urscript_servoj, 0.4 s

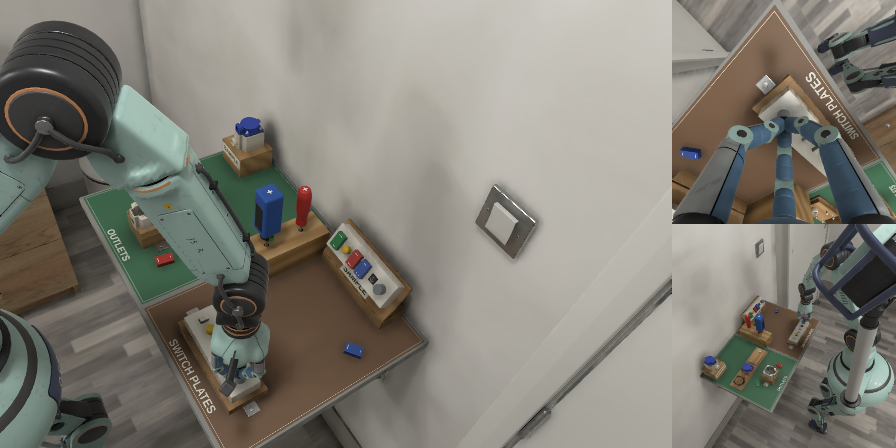R joints 24 25 124 6 24 -144, 349 -166 876, 0 -1 -100, -42 91 -1, 0, tips 0 -7 147, 7 4 147, -6 4 148. Torso joints 285. Base. Camera 164 -578 1776, 42 53 -74, 86 -49 14
servoj([0.4190, 0.4431, 2.1625, 0.1118, 0.4200, -2.5180])
rq_move(255)
set_thumb([0.000, -0.007, 0.147])
set_index([0.007, 0.004, 0.147])
set_middle([-0.006, 0.004, 0.148])
set_torso([0.285])
set_base([0.000, 0.000, 0.0000])

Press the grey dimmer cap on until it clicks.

servoj([0.4180, 0.4658, 2.1582, 0.1164, 0.4024, -2.5221])
set_thumb([0.000, -0.002, 0.145])
set_index([0.001, 0.000, 0.144])
set_middle([0.000, -0.001, 0.144])
